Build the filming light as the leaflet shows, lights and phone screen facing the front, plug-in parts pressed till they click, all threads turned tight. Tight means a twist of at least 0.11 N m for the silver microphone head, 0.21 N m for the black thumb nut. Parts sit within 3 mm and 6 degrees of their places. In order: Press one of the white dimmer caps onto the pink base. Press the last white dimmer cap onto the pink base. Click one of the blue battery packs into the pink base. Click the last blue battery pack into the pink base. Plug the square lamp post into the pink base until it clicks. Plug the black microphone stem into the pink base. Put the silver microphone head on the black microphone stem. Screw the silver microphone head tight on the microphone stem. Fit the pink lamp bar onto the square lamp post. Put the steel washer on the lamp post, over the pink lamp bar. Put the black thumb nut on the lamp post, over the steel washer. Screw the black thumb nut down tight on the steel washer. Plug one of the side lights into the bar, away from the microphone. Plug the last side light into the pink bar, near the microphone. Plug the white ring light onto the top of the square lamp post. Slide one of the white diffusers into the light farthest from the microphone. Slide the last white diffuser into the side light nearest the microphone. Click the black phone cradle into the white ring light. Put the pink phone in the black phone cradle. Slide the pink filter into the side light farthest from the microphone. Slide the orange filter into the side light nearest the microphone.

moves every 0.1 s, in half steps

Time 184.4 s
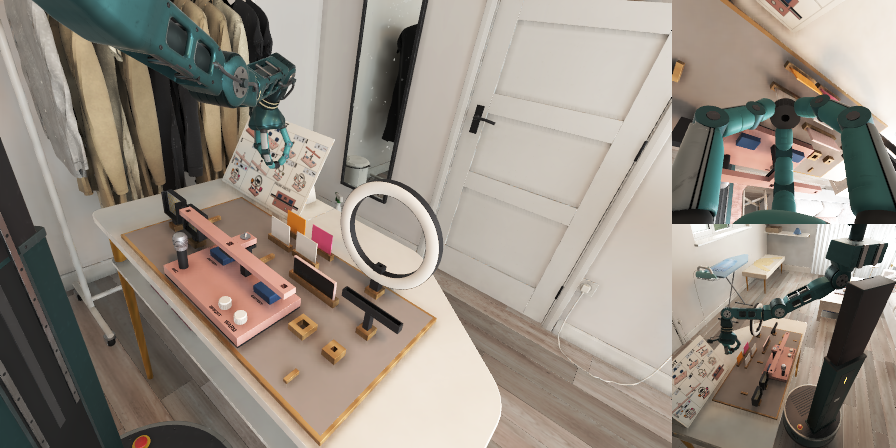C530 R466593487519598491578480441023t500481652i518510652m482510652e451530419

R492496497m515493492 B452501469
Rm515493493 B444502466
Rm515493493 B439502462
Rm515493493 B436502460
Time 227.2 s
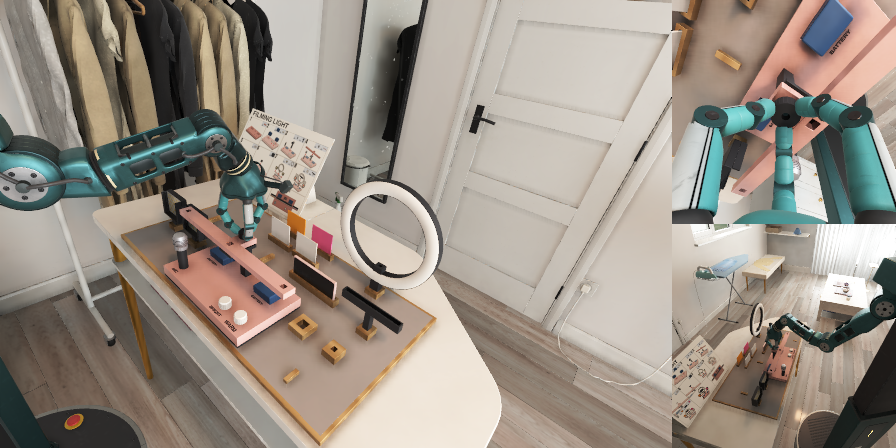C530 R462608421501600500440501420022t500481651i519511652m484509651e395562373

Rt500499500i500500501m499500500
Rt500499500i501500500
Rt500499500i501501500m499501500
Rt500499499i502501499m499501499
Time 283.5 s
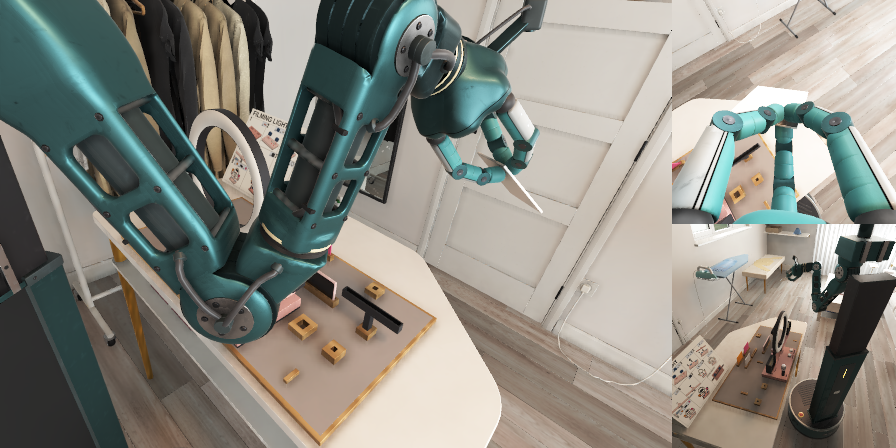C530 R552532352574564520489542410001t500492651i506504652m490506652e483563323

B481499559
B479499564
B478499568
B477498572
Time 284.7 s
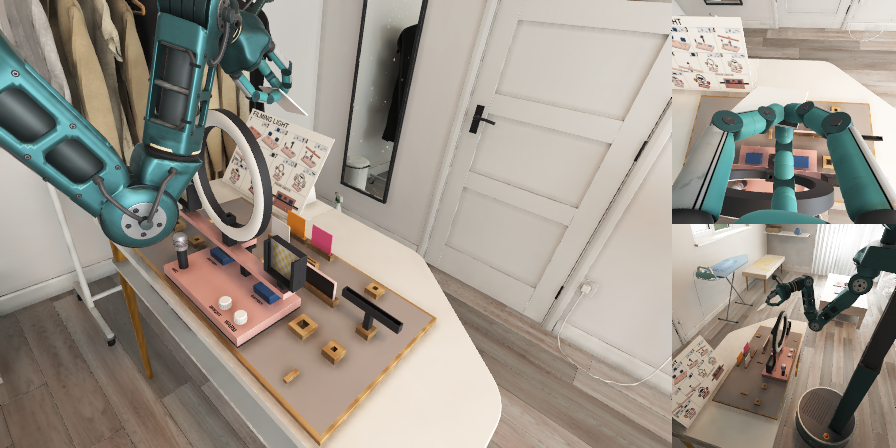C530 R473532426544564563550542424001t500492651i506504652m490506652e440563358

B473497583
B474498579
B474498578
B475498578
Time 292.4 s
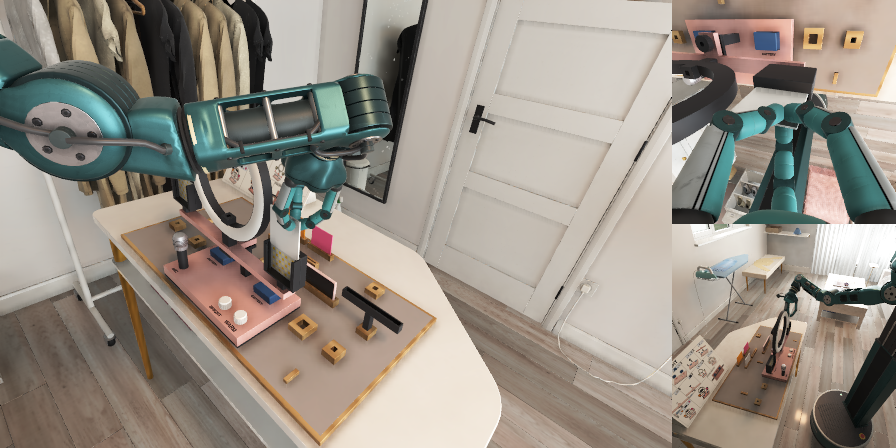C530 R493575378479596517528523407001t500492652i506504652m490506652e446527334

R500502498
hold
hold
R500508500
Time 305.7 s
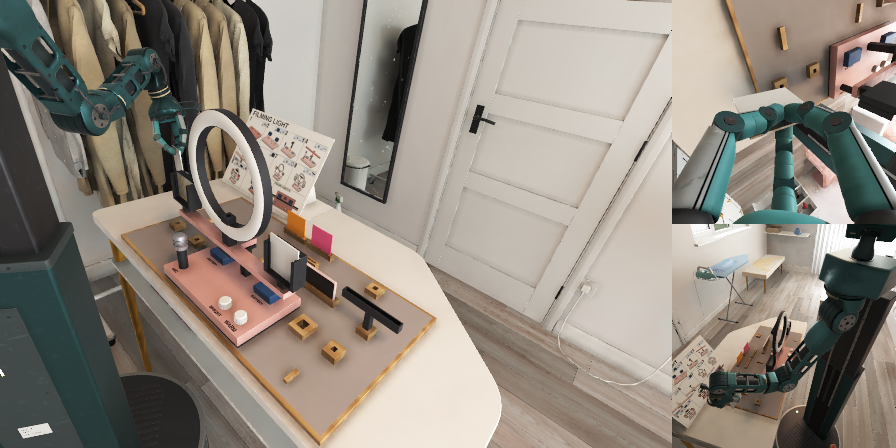C530 R395598503534584457503453412001t500493652i506504652m490506652e367562451

B468499520
R501496492 B460498527
B453498530
B446497530
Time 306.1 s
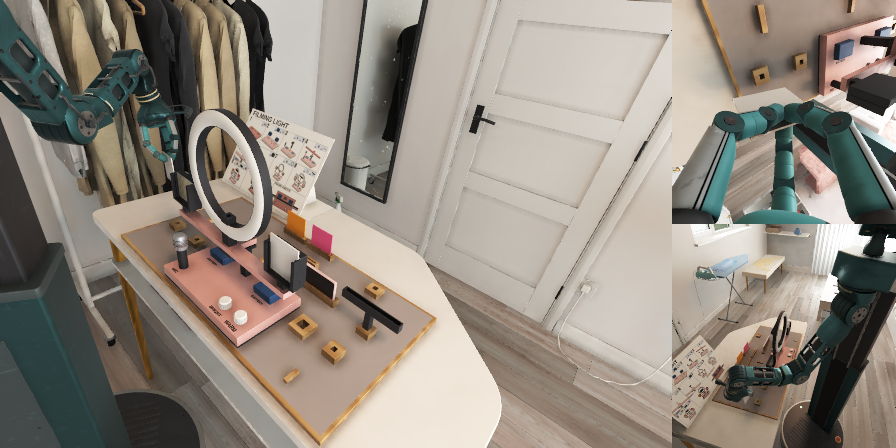C530 R394597486536584459507454412001t500493652i506504652m490506652e369562435

B440497532
B436496531
R502498496 B434496531
B432496530
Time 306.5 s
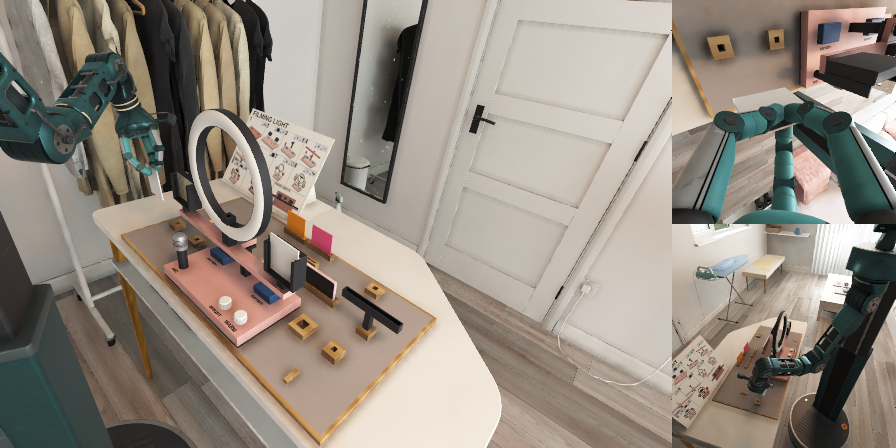C530 R394597462539584463516454413001t500493652i506504652m490506652e374562409

B431496528
B432496527
B434496524
B438497521
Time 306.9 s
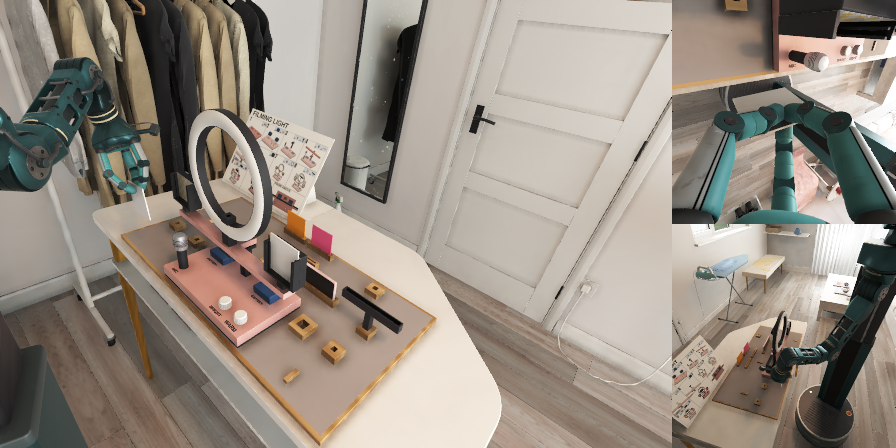C530 R397597436543584466523454414001t500493652i506504652m490506652e382562381

B443497518
B449498517
R500502504 B457498514
B465498511
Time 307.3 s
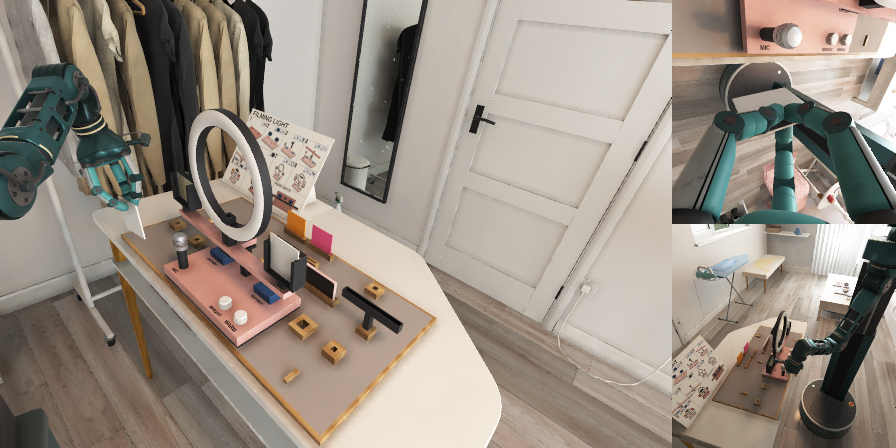C530 R402597417544584469528454416001t500493652i506504652m490506652e390562361

B473498508
B482498504
B492499500
hold
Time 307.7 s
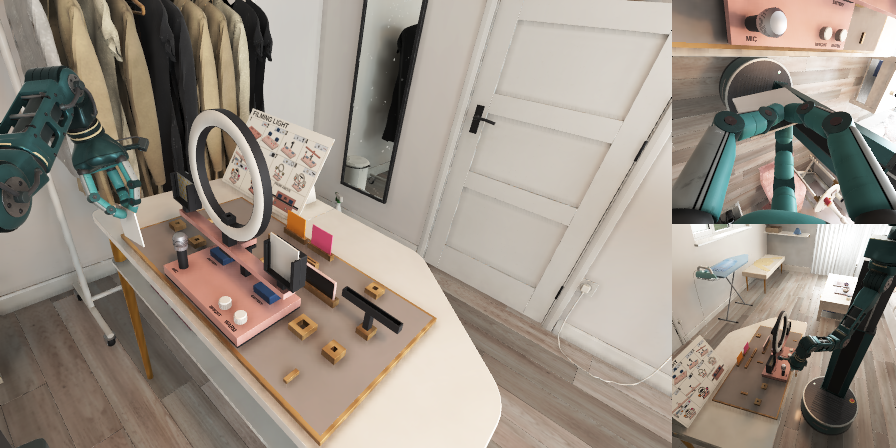C530 R405597412545584470529454416001t500493652i506504652m490506652e394562353

hold
hold
hold
hold
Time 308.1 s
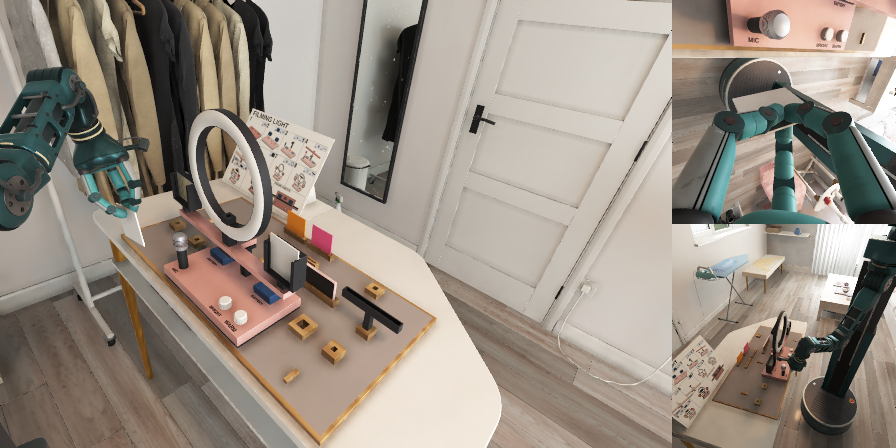C530 R404598413545584469529454416001t500493652i506504652m490506652e394562354

hold
hold
hold
R503492510500502502500 B500500500
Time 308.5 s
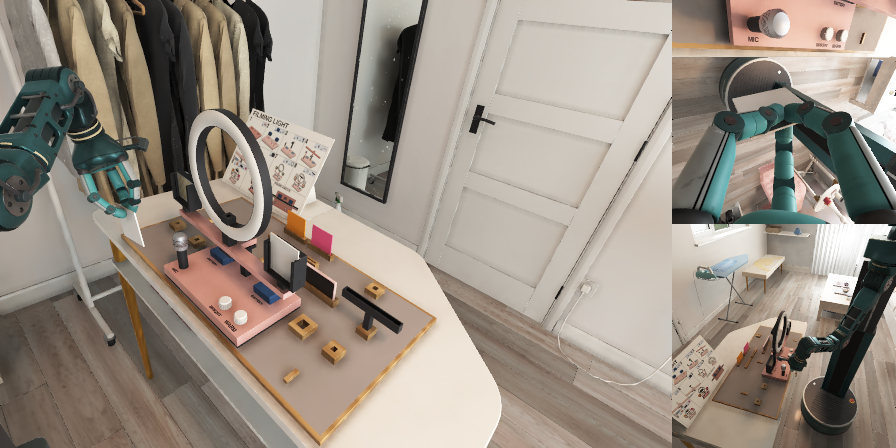C530 R404597413545584469529454416001t500493652i506504652m490506652e394562354

R506480521502504504500
R512460537503508506500
R519444550503510510500
R526432563503510512500
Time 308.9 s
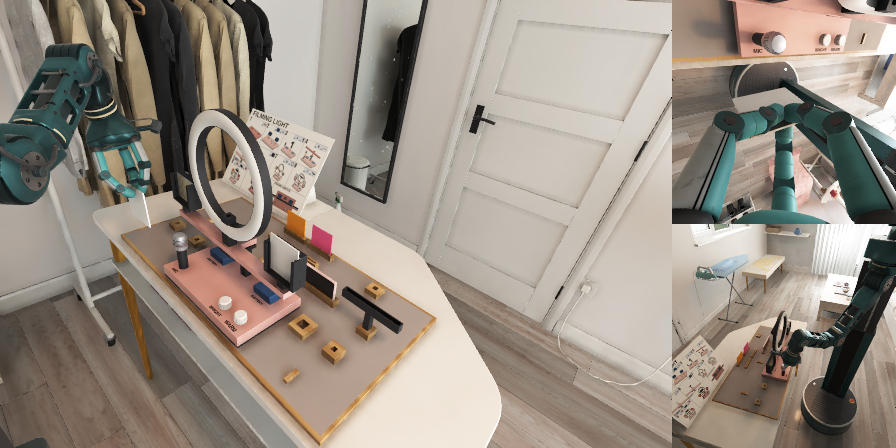C530 R407588422537587468527457414001t500493652i506504652m490506652e395556362

R528430567505510513500
R529428569507510513500
R536432568505510513500
R544446561505508509500
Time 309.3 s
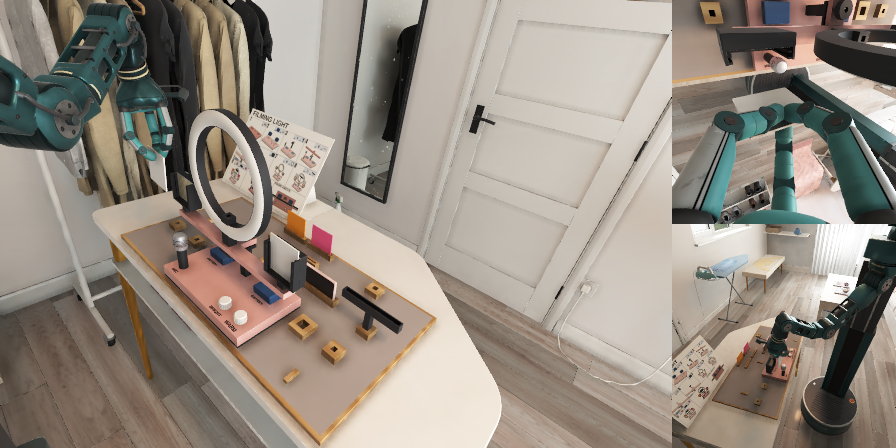C530 R414573437527591469524462410001t500493652i506504652m490506652e401542377

R549464553506506505500
R543482536
R530494521
R515500510
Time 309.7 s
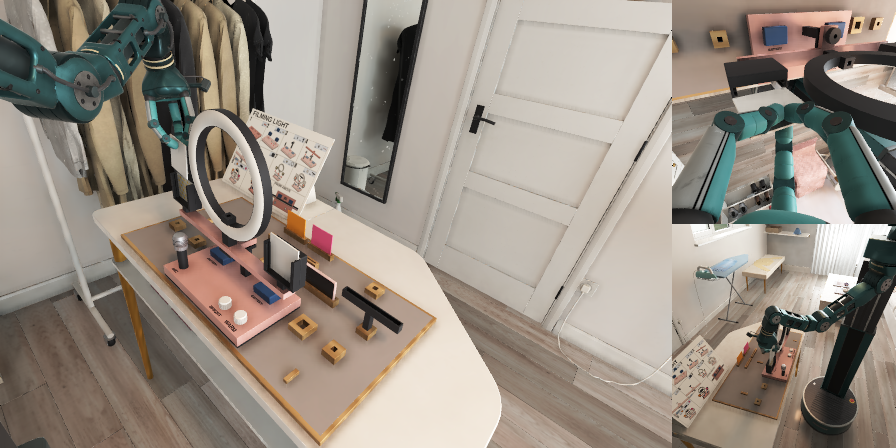C530 R422570444525592470522464409001t500493652i506504652m490506652e407533383

R504500502
hold
hold
R500500500502500500500
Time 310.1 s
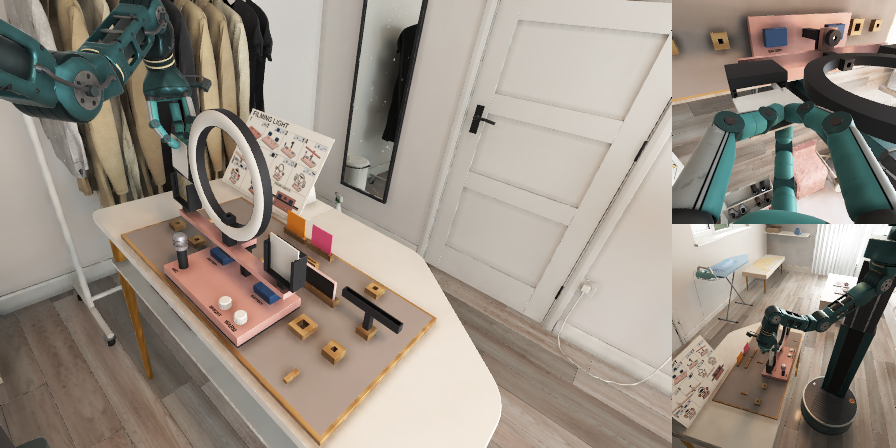C530 R422570444525592470522465409001t500493652i506504652m490506652e407532383

R500502498506500501500
R499504494510502501500
R499506494508502501500
R498508496506500501500
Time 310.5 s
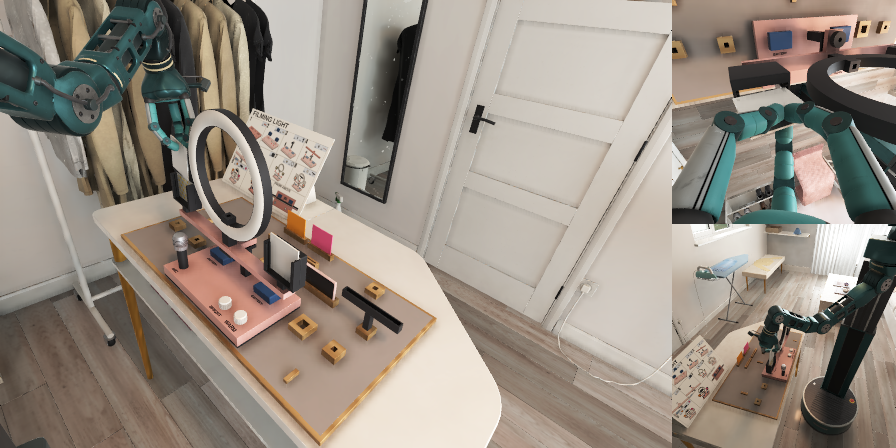C530 R422571443524594476522470407001t500493652i506504652m490506652e407536380

R502508500502500500500
R504506502
R506504503
R506504501498500498500
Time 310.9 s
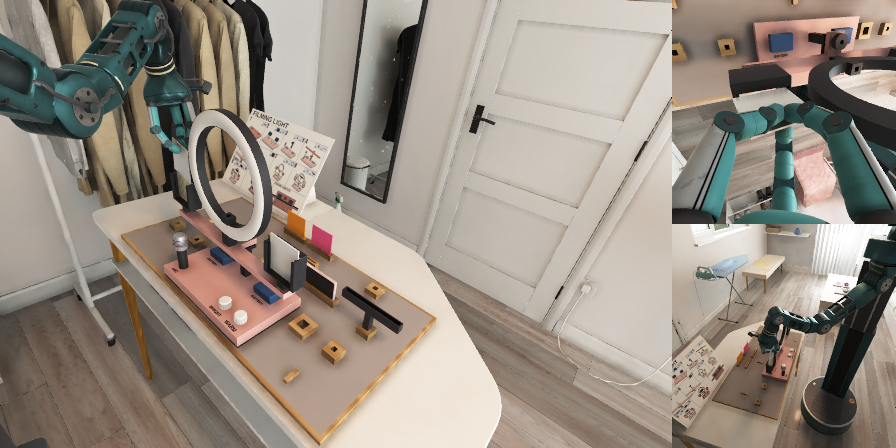C530 R423572444524594476522470407001t500493652i506504652m490506652e407537380

R504502498496500496500
R500502498496500496500
R498504500494500495500
R496506502495500493500
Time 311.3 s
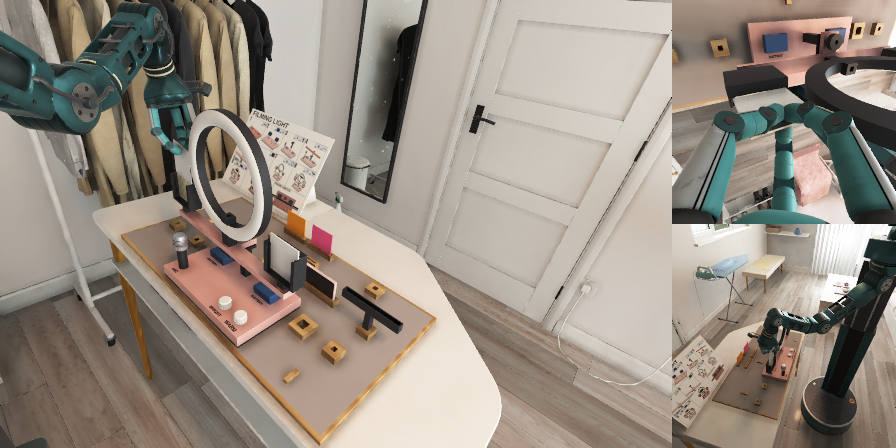C530 R423573443528592472521466408001t500493652i506504652m490506652e407536381

R496506504495500493500
R493506505495500493500
R494506503496500496500
R496506502496500496500
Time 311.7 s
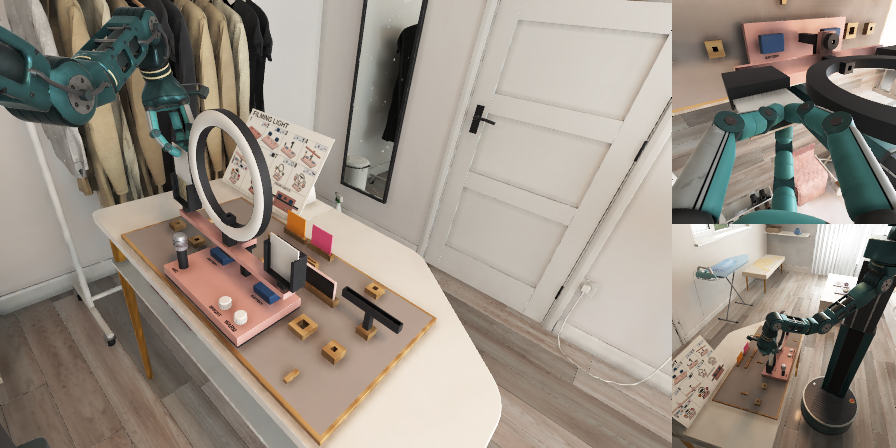C530 R422574444532590469519462409001t500493652i506504652m490506652e405534382

hold
hold
R500500500
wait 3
R500506500
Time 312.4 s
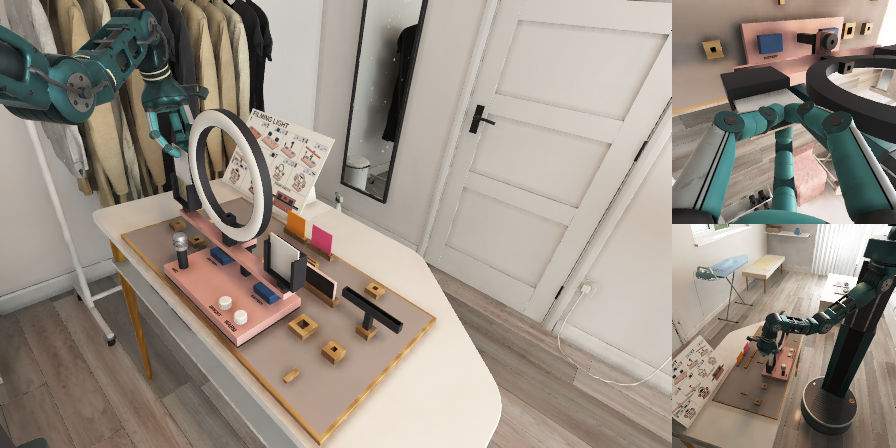C530 R422575444532589468519461410001t500493652i506504652m490506652e404533383

R500514500
R500524500
R500530502498500500500
R500532502
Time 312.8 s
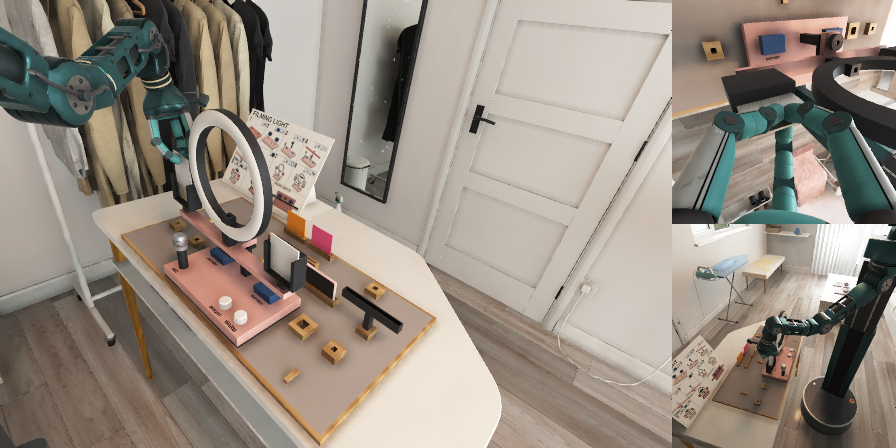C530 R422580444533589468519461410001t500493652i506504652m490506652e404534382

R498530502
R498526500
R500516500500500500500t500506497i493496496m509495496
R500508500t500502499i497499499m503498499
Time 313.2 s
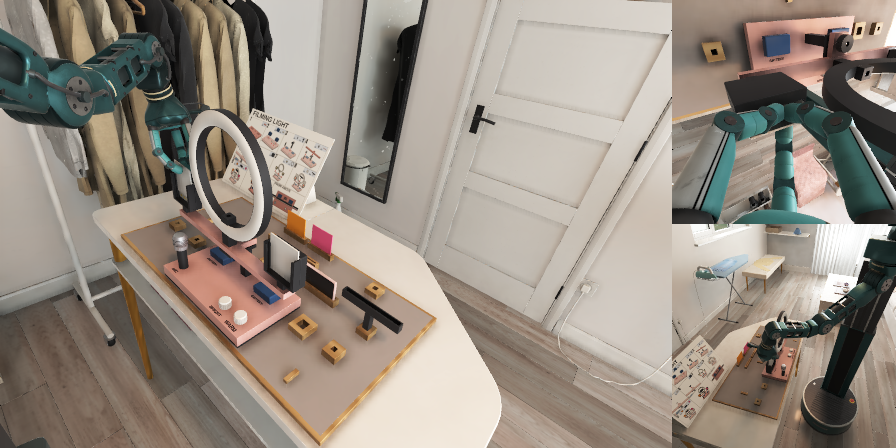C530 R422585444533589467519460410001t500493652i506504652m490506652e404534382

Rt500499500i501500500m499500500
Rt500499500i501501500
R500498500t500498499i502501499m499501499
Rt500498499m498501499
Rt500493500i506503500m495503500
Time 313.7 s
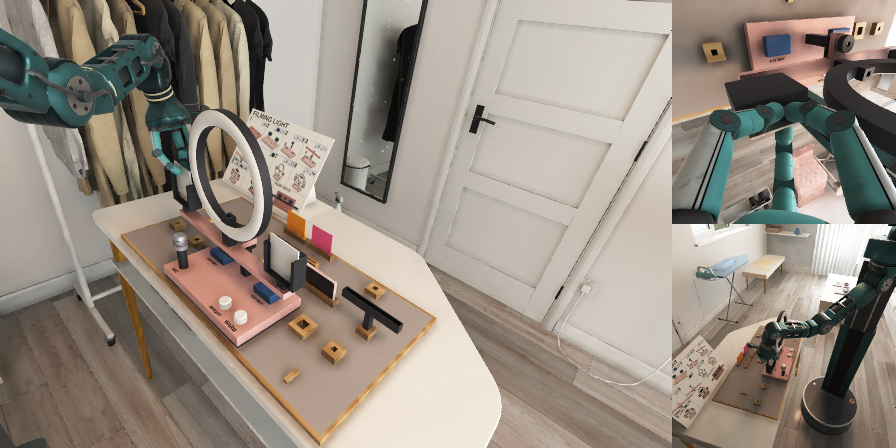C530 R422585445533589467519460410006t500490652i508505651m488507652e404534382

Rt500492501i507504501m494503500
Rm497502501
Rm500500501
Rm502499500
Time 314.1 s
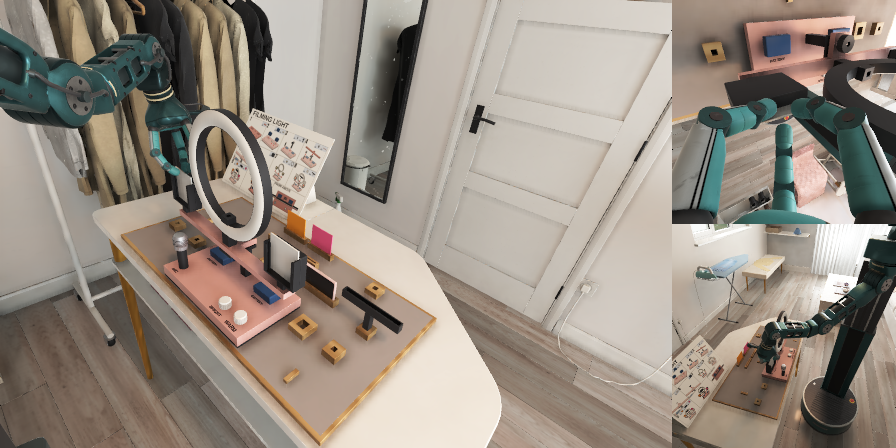C530 R422585445533589467519460410020t500482653i515509652m483510653e404534382

hold
hold
R498490502
R496480504t500497500i502501500m498501500
R493472505t500492500i507504500m493504500
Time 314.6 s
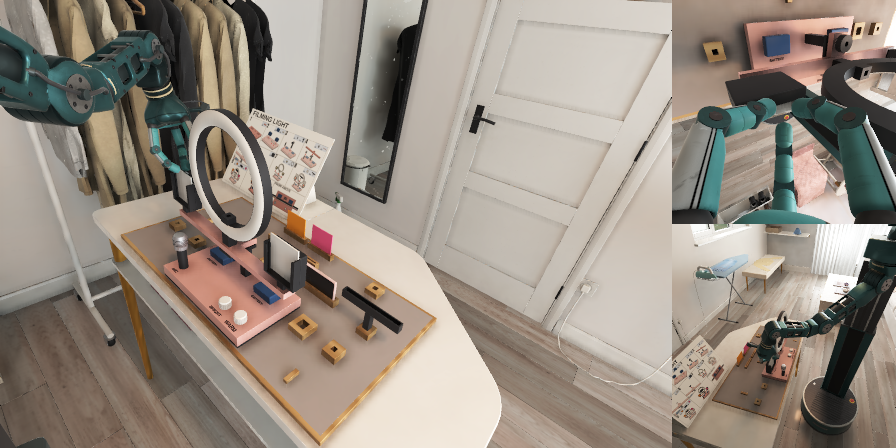C530 R422583445533589468519460410020t500481653i516509652m484509652e404534382

R491470507498498502500t500490500i509505500m491505500
R485464515502484502500
R476458522510466501500
R463458531516448502500
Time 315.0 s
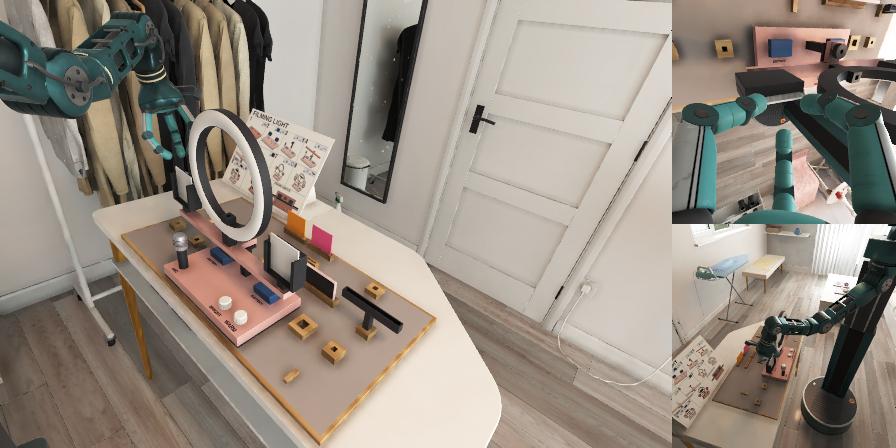C530 R418575449535590475531463412039t500472653i524514652m476514652e402532383

R456458534520434500500
R454460536524428498500
R453462532524426496500
R451462529527428495500
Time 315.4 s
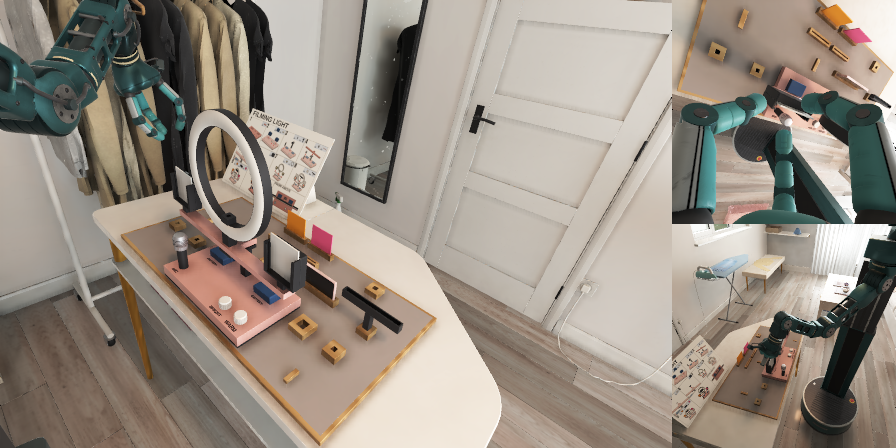C530 R408566457541591511572476435040t500472653i524514652m476514652e399538379

R451462525529430493500
R448460521531430491500
R446460517533430489500
R451462511531432489500
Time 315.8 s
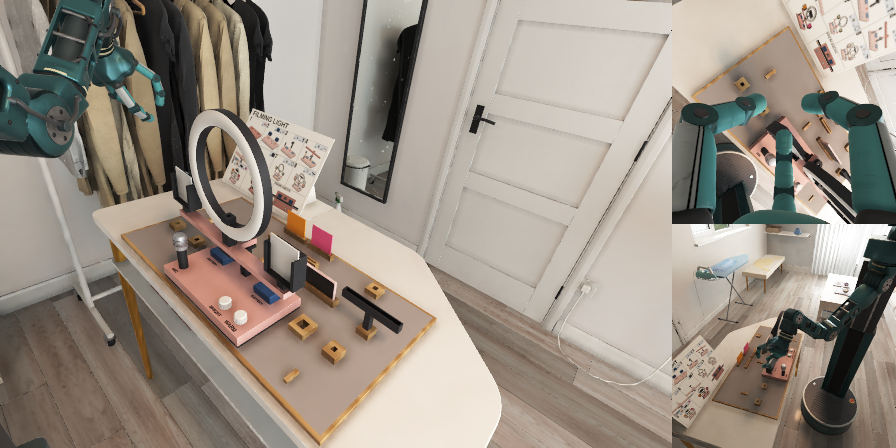C530 R397557463529580552595481476040t500472653i524514653m476514652e399545374

R455468506529438491500
R467478505523454494500
R482488504512470497500
R492494501506484499500
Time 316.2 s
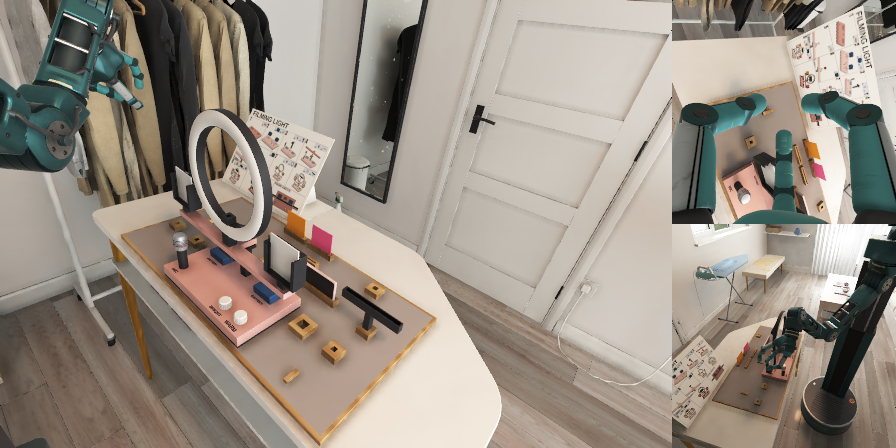C530 R389552465511569572597477508040t500472653i524514653m476514652e400548372

hold
hold
hold
B500500498
B499500493
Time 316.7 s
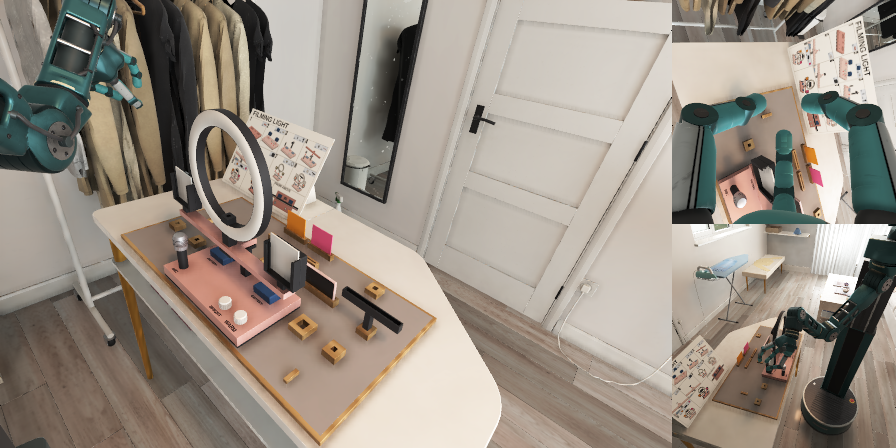C530 R388551465509568573597477510040t500472653i524514653m476514652e401548372

B499500485
R502500500 B498500477
R504500500 B497500470
B496500464
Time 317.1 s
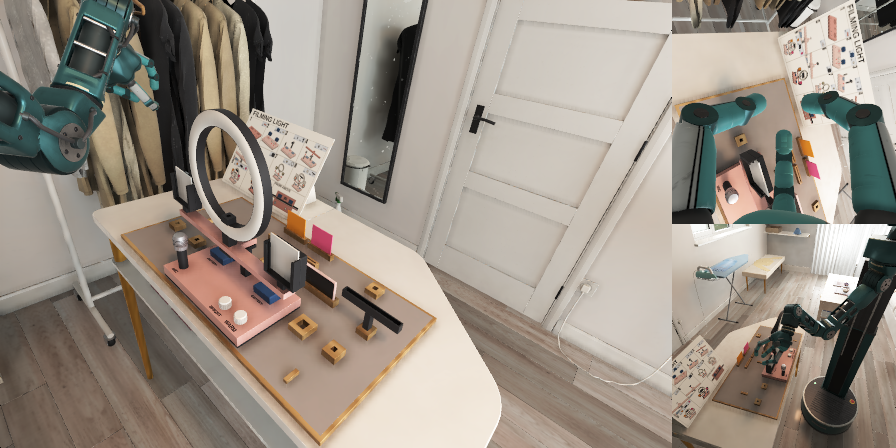C530 R400551465514568572597477503040t500472653i524514653m476514652e406548371

B496500457
B495500450
R502500500 B494500444
B494500439
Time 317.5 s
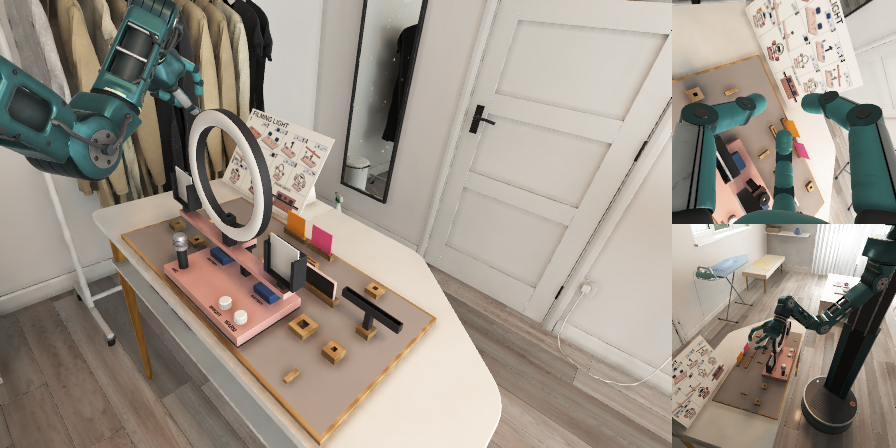C530 R427552463524568569597477489040t500472653i524514653m476514652e419548370

B493500434
B493500430
B492500426
B492501422
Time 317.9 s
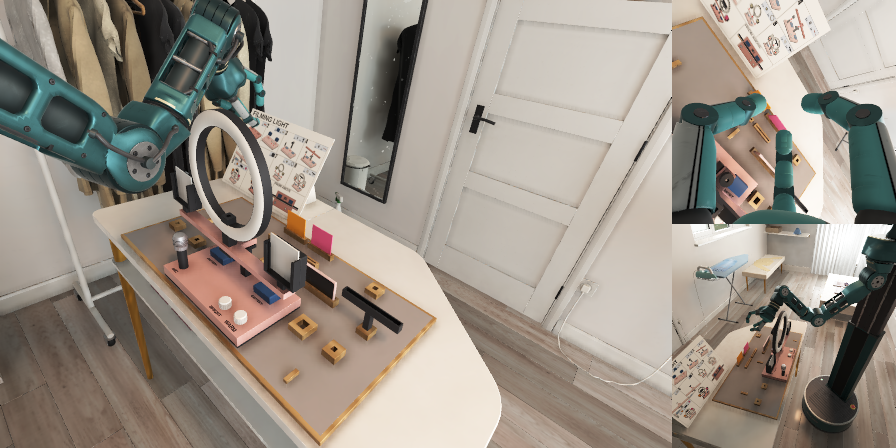C530 R464552454538568563592477469040t500472653i524514653m476514652e436548364

B492501419
R502498498500502500500 B492501418
B491501417
B491501416
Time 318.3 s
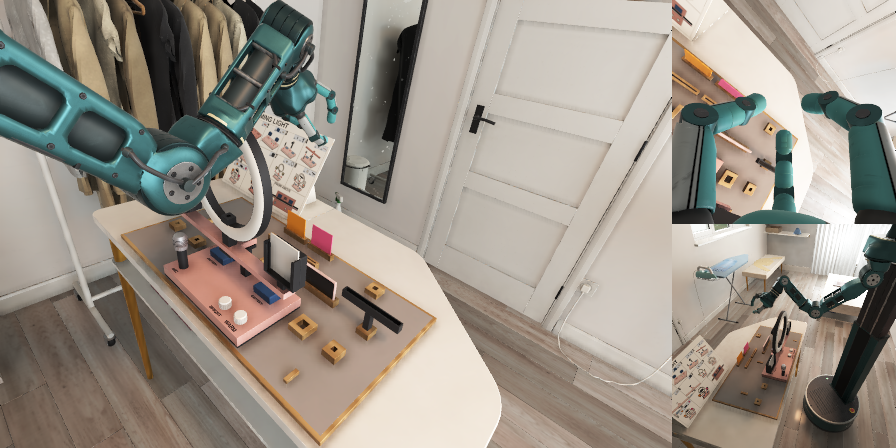C530 R504551433553568551581477447040t500472653i524514653m476514652e455548353

B492501416
B492501418
B492501420
B492501422
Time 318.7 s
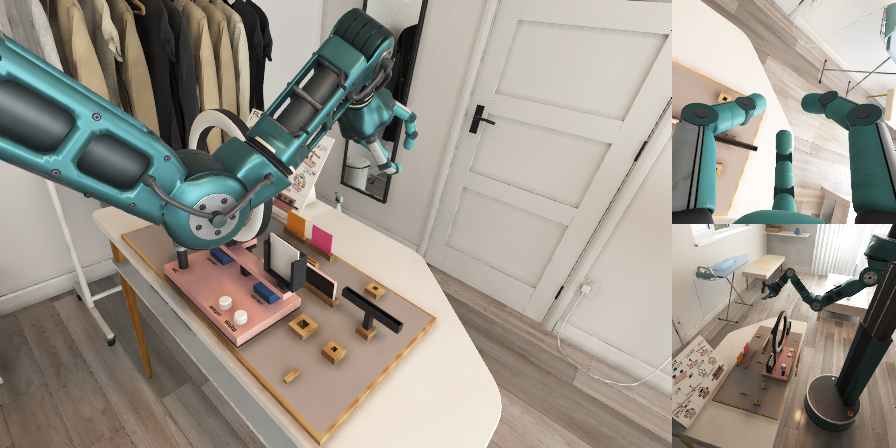C530 R537551403564568536565477428040t500472653i524514653m476514652e470548337

R498500500 B492501425
B492500429
R498500500 B493500434
R498500502 B494500439
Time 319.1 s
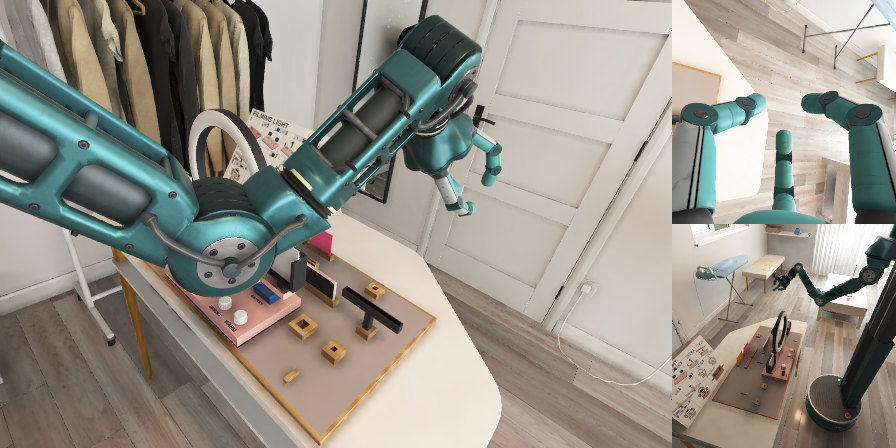C530 R560551370570568521548477416040t500472653i524514653m476514652e480548321

B495500444
B495500449
R500500502 B495500456
B496500463
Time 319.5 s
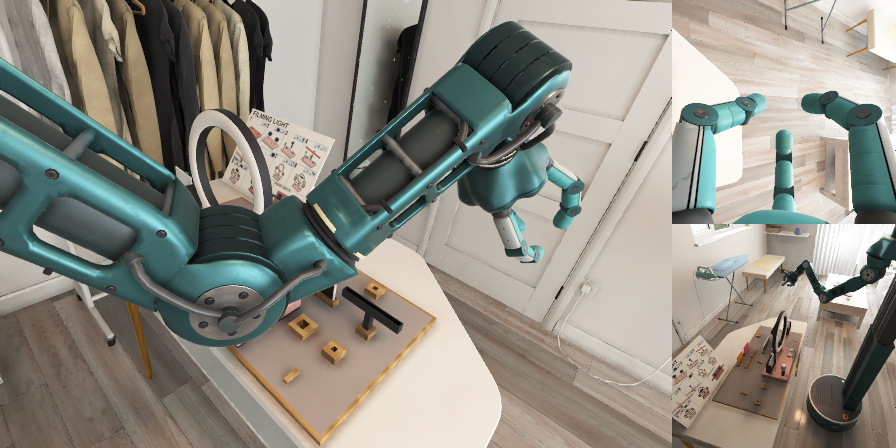C530 R571552344573568510534477409040t500472653i524514653m476514652e484548308

B497500470
R498500502 B498500476
R500500504 B498500484
R499500506500498500500 B499500492
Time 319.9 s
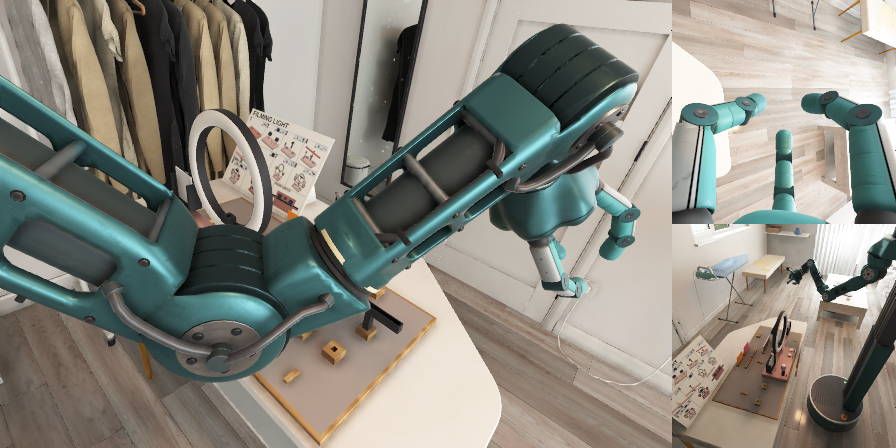C530 R575551331573568505527477407040t500472653i524514653m476514652e486548301

hold
hold
hold
R500502500 B500500500
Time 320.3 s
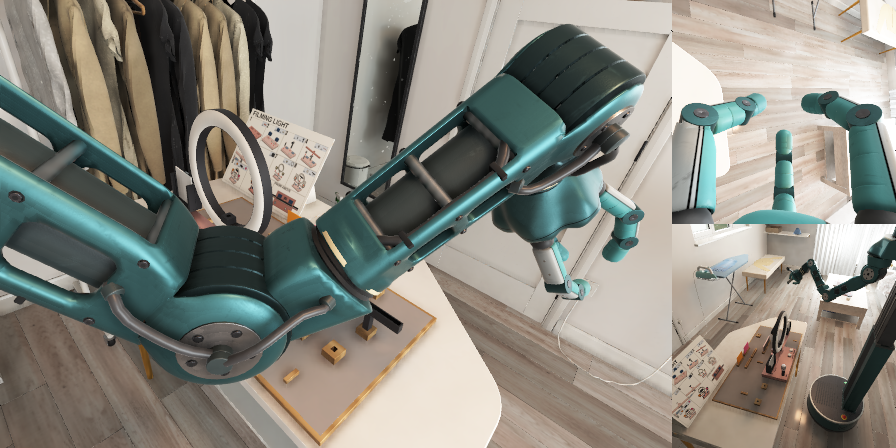C530 R575551331573568505528477407040t500472653i524514653m476514652e486548301

R500508500e500508500
R500516500e500518500
R500524500e500526500
R500532500e500532500
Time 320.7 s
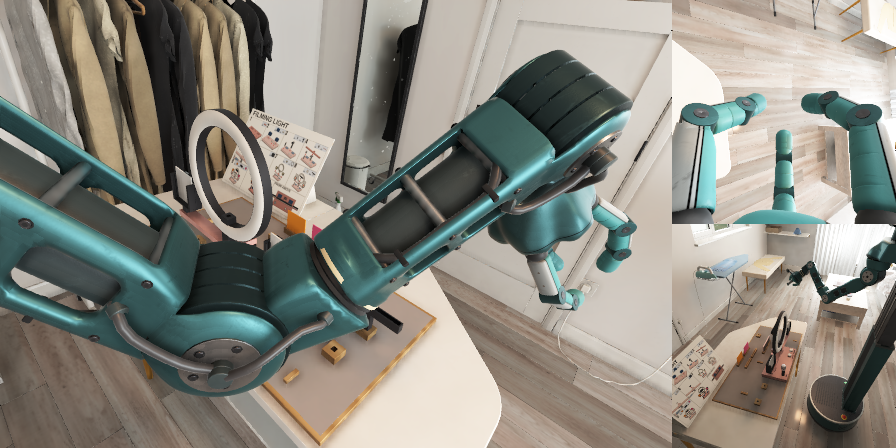C530 R575556331573568505528477407040t500472653i524514653m476514652e486551301

R500540500e498540500
R500548500e498544500
R500550500e496546500
R500548500e498544500
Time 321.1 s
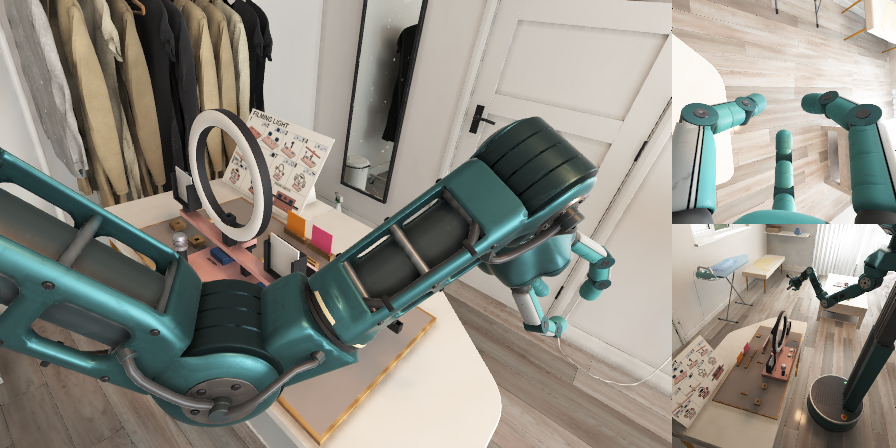C530 R575566331573568505528477407040t500472653i524514653m476514652e485560301

R500542500e500542500
R500540500e500542500
R500540500e500542500
R500542500e500542500
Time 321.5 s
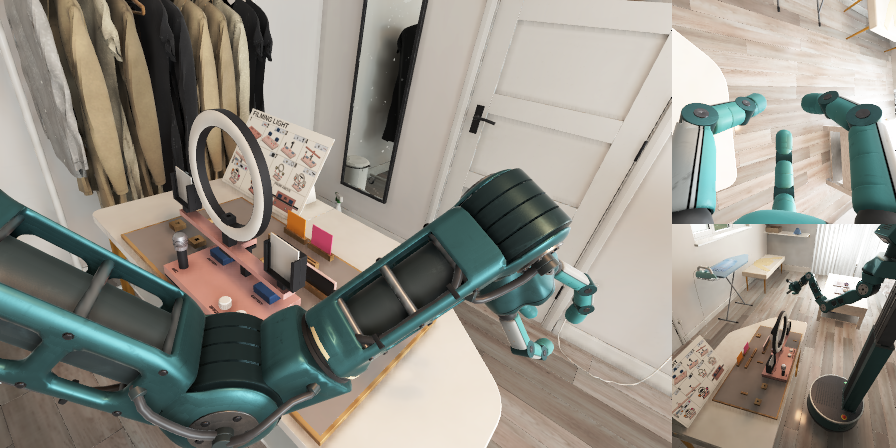C530 R575576331573568505528477407040t500472653i524514653m476514652e485570301

R500542500e500542500
R500540500e500540500
R500538500e500538500
R498536500e500538500
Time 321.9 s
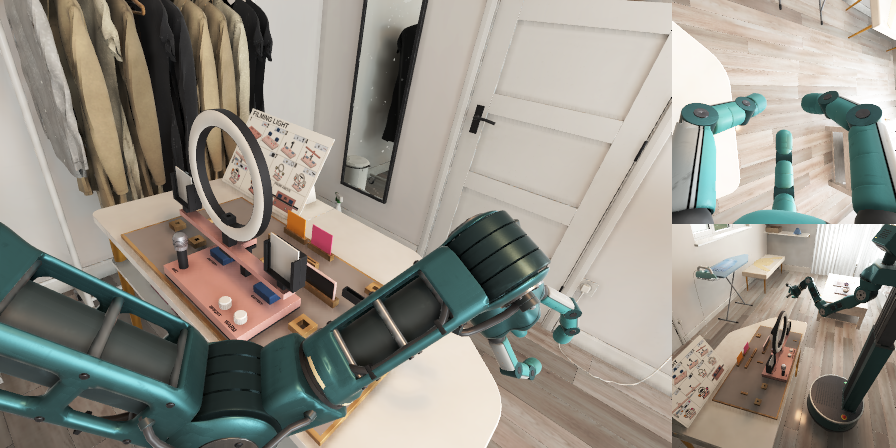C530 R575584331573568505528477407040t500472653i524514653m476514652e485579301

R498540500e500540500
R500540500e500540500
R500538500e502540500
R500540500e502542500
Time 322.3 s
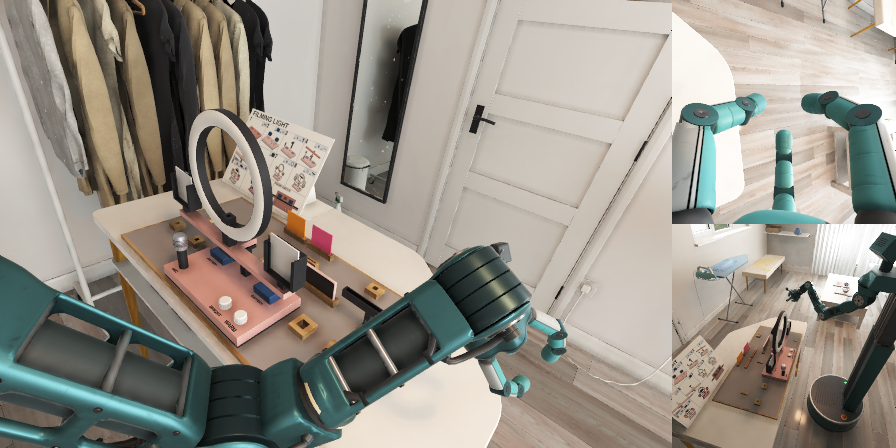C530 R575593331573568505528477407040t500472653i524514653m476514652e485588301

R500546500e500544500
R500546500e498544500
R500538500e500540500
R500536500e502538500
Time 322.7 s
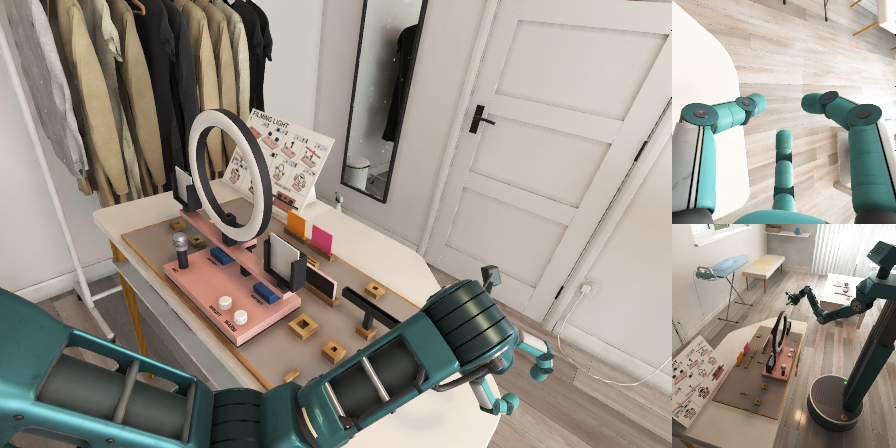C530 R575603331573568505528477407040t500472653i524514653m476514652e485597301

R500540500e500540500
R500542500e500542500
R500544502e500542500
R500540502e500540500
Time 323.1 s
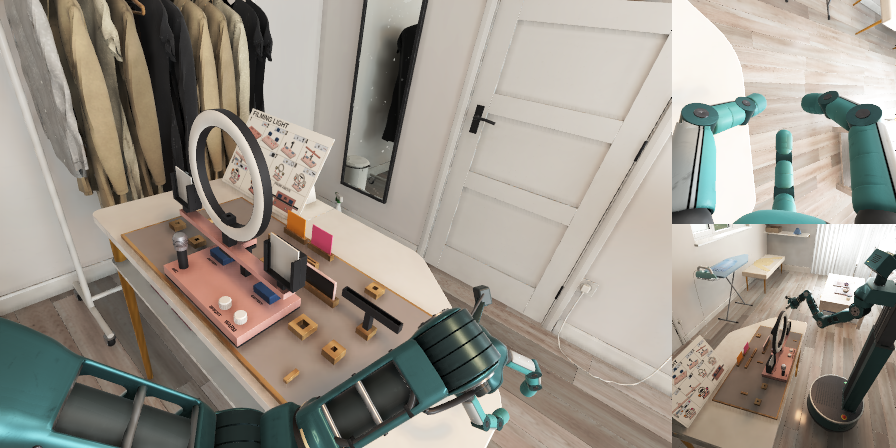C530 R575612331573568505528477407040t500472653i524514653m476514652e485606301

R500538500e500538500
R500536500e500538500
R500534500e502538500
R500526500e506536501
